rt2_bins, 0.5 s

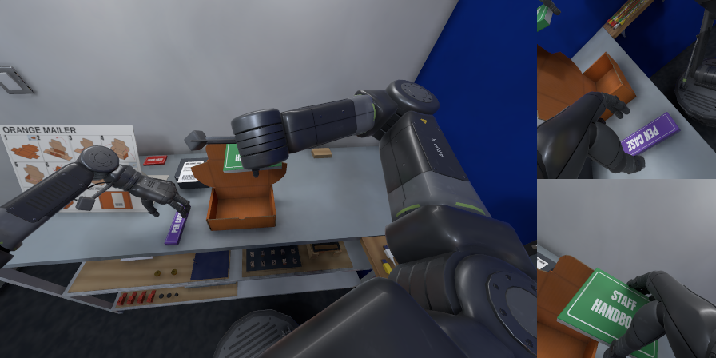R 430 -183 1121, 32 -15 -94, 85 -40 35, 96, tips 15 -14 122, 22 106 124, 4 104 125, -12 105 122, -28 96 107. L 500 88 926, 0 0 -100, 42 91 0, 72, tips 15 -3 125, 23 -90 126, 6 -90 125, -10 -40 66, -21 -39 60. Base. Head -27 44. Camera 79 -37 1407, 62 -33 -71, -45 -89 1

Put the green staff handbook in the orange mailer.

0 135 163 48 122 117 136 20 128 128 128 127 129 127 128 128 128 128 128 128 128 128 128 128 129 128 128 128 128 64 128 128 128 128 128 128 128 128 128 128 128 128 128 128 128 128 128 128 128 128
